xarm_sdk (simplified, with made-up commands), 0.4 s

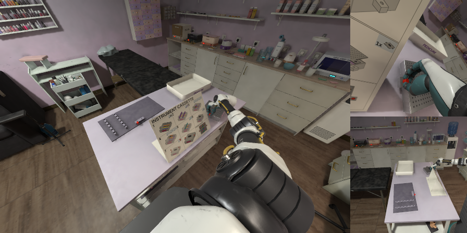R 391 -713 63, 1 -1 -100, 96 -27 1, 5, tips 15 36 124, 25 56 125, 7 57 126, -10 43 56, -22 42 51. Base. Head -40 45. Camera 51 -56 713, 54 -45 -71, -64 -77 0
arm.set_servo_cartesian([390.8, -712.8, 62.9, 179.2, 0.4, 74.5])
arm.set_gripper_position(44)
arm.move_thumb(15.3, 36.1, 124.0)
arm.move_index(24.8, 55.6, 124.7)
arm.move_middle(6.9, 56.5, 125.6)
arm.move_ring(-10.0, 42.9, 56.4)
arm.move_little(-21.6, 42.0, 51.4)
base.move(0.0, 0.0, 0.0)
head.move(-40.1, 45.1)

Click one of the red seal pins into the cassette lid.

arm.set_servo_cartesian([383.3, -706.5, 33.8, 179.8, 0.1, 74.5])
arm.set_gripper_position(0)
arm.move_thumb(18.0, 61.8, 113.0)
arm.move_index(21.1, 43.4, 119.9)
arm.move_middle(5.2, 42.2, 118.4)
arm.move_ring(-10.1, 42.9, 56.2)
arm.move_little(-21.9, 41.9, 51.8)
base.move(0.0, 0.1, 0.0)
